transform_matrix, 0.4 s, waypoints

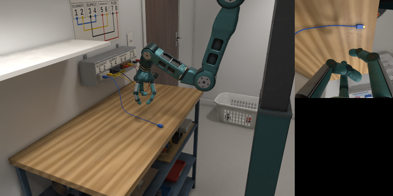R 438 45 133, -3 25 -97, -70 68 20, 34, tips 0 29 106, 20 12 153, -20 12 152. Base. Camera -57 1010 603, 40 -83 -39, -90 -43 -4
matrix: -0.713 -0.701 -0.030 0.438 -0.684 0.685 0.251 0.045 -0.156 0.199 -0.967 0.133; gripper: 0.034; thumb: 0.000 0.029 0.106; index: 0.020 0.012 0.153; middle: -0.020 0.012 0.152
base: 0.000 0.000 0.000

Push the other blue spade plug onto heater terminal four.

matrix: -0.496 -0.773 -0.396 0.397 -0.868 0.429 0.251 0.037 -0.024 0.468 -0.883 0.103; gripper: 0.035; thumb: 0.000 0.030 0.106; index: 0.021 0.012 0.152; middle: -0.021 0.012 0.152
base: 0.000 0.000 0.001
